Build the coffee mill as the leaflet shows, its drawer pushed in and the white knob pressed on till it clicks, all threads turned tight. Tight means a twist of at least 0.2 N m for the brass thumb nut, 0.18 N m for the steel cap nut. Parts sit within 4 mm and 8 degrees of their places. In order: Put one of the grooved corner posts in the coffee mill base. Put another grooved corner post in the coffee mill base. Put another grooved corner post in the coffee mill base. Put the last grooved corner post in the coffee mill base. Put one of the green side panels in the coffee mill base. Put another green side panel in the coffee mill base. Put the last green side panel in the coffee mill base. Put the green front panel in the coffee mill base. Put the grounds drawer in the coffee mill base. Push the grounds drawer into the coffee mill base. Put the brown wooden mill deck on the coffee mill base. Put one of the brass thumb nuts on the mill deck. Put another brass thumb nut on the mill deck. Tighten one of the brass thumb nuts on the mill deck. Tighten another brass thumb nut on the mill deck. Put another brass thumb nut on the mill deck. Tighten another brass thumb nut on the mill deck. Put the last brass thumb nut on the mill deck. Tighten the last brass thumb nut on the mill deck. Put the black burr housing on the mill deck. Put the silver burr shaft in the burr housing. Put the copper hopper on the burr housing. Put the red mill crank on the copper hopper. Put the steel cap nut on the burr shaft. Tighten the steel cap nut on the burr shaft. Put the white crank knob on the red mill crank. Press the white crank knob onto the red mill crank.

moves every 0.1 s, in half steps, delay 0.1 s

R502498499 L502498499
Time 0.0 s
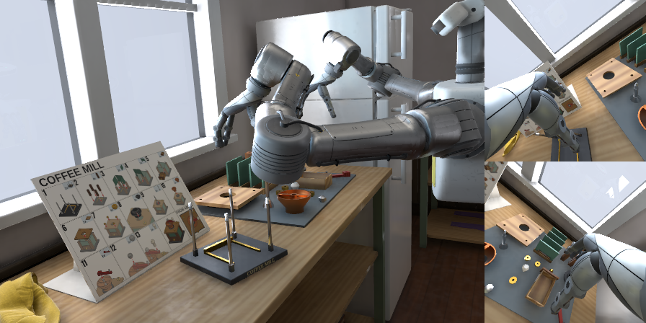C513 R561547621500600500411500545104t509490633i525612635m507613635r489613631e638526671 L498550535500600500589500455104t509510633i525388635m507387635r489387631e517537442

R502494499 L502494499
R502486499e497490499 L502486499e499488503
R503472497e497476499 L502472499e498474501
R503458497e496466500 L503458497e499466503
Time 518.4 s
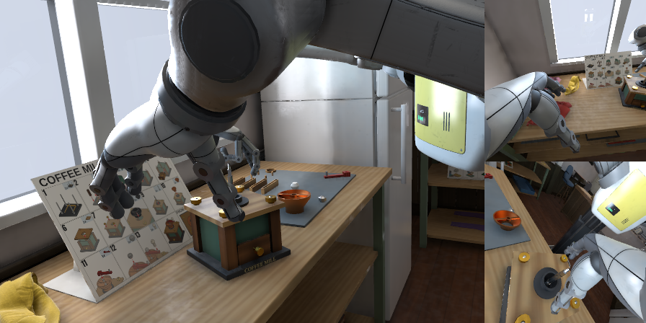C513 R489560500503600499600497500104t509490633i526612635m507609636r489543571e515484556 L483530356508586551594510468104t509510633i525388635m506387635r489387631e586516310

R519498528500486500500t501507501i500494500m500488500
R534500552500476500500t501509500i500491500m500488500
R550512575500464500500t502510500i500491500m500491500
R559522588501458502500t502510500i500490500m500491500
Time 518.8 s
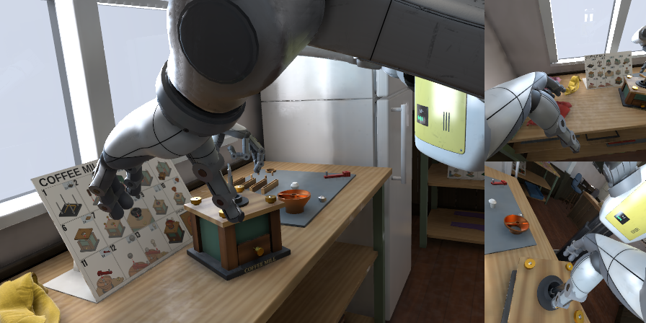C513 R494561507502600499599498513086t510498634i526603635m507599635r489543571e517482560 L483530356508586551594510468104t509510633i525388635m506387635r489387631e586516310

R563528595501454502500t502510500i500490500m500490500
R562530593500454500500t502510500i500490500m500489500
R561532591502454499500t502511500i500490500m500489500e535492549
R561538591502456499500t502511500i500489500m500489500e536492546
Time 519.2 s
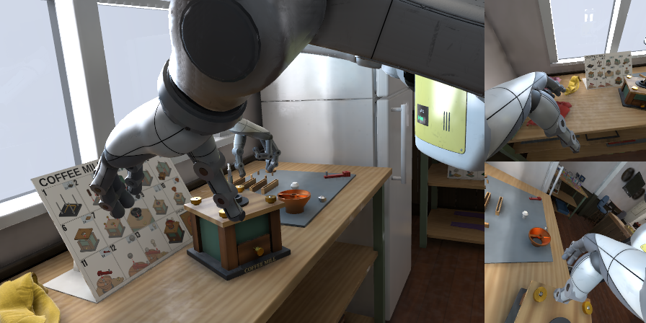C513 R507567527501600500589499545061t512511634i526590635m507586635r489543571e525480573 L483530356508586551594510468104t509510633i525388635m506387635r489387631e586516310

R560544590502456499500t502510500i500489500m500495500e537500548
R560548590500456500500t501508500i500495500m500496500
R559550588500458500500t500502500i500495500
R557550589500458500500t500502500
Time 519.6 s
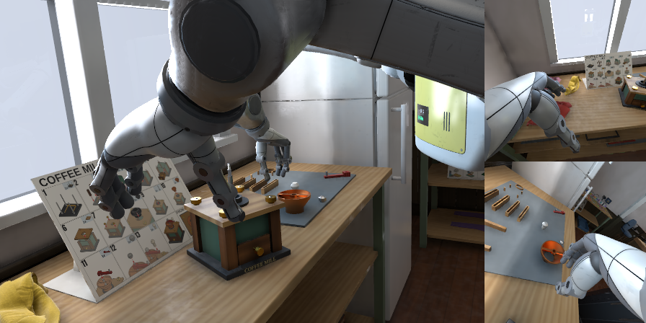C513 R519577546500600500570500572039t514523634i526579635m507578635r489543571e534479584 L483530356508586551594510468104t509510633i525388635m506387635r489387631e586516310

R559550588502456499500t500501500i500498500m500499500
R556546583502460499500t500499500
R544538567501468502500t500501500
R532526548501476502500t500504500i500497500m500498500r500500499
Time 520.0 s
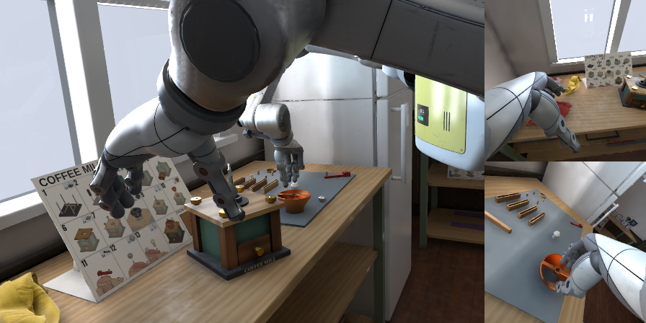C513 R531587564501600500545500589037t514523634i526577635m507576635r489543571e545482595 L483530356508586551594510468104t509510633i525388635m506387635r489387631e585516310

R518512524t500499500i500499500m500501500r500501500
R507504507t500500501i500501500m500501500r500501500
Rr500500501
R500498500500500500500t500501500i500501500
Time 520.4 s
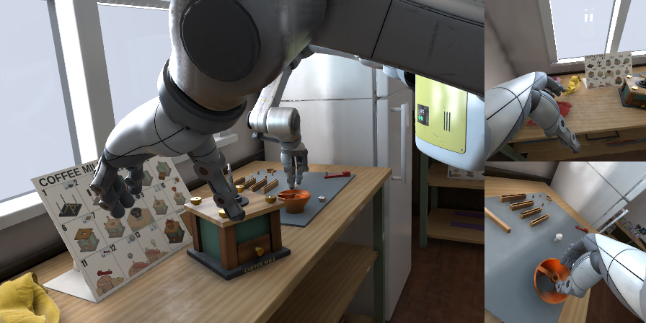C513 R534590568500600500538500593036t514524634i526576636m507577635r489544571e550482599 L483530356508586551594510468104t509510633i525388635m506387635r489387631e585516310

hold
hold
R503510501
R502522499e481510489
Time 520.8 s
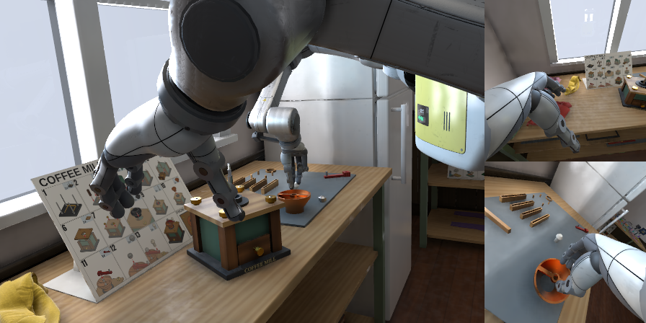C513 R534590568500600500538500593036t514525634i526577636m507577635r489543572e550482599 L483530356508586551594510468104t509510633i525388635m506387635r489387631e585516310

R502532499
R502534499
R502532499
R502524499
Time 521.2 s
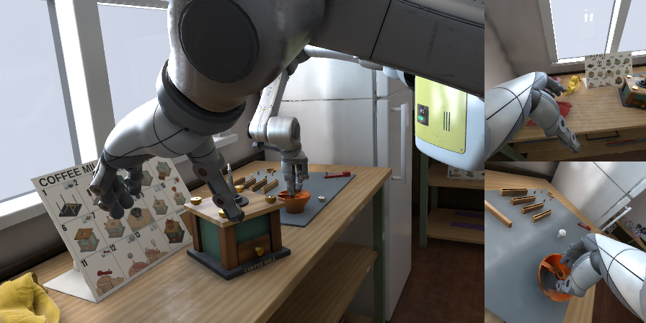C513 R533597568500600500538500593036t514525634i526577636m507577635r489543572e546486597 L483530356508586551594510468104t509510633i525388635m506387635r489387631e585516310

R503512501
hold
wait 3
R500500500
hold
